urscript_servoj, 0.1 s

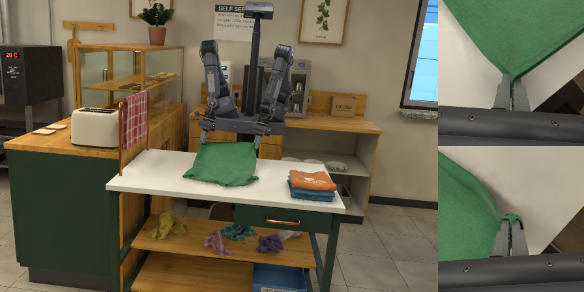R joints -11 41 -16 127 -93 21 133, 395 -246 883, 21 -21 -96, -71 -70 0, 3. L joints -28 48 -16 125 -22 -1 -6, 391 62 882, 21 -21 -96, -70 -71 0, 3. Torso joints 593. Base. Camera 2510 82 1452, -96 -10 -27, -12 99 6
servoj([-0.1901, 0.7177, -0.2778, 2.2207, -1.6166, 0.3668, 2.3273]) # right
rq_move(249) # right
servoj([-0.4887, 0.8417, -0.2754, 2.1806, -0.3892, -0.0262, -0.1091]) # left
rq_move(249) # left
set_torso([0.593])
set_base([0.000, 0.000, 0.0000])

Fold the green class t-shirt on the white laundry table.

servoj([-0.1457, 0.7478, -0.2763, 2.2470, -1.6850, 0.3280, 2.4159]) # right
rq_move(243) # right
servoj([-0.5365, 0.8977, -0.3024, 2.1998, -0.3849, -0.0336, -0.1095]) # left
rq_move(252) # left
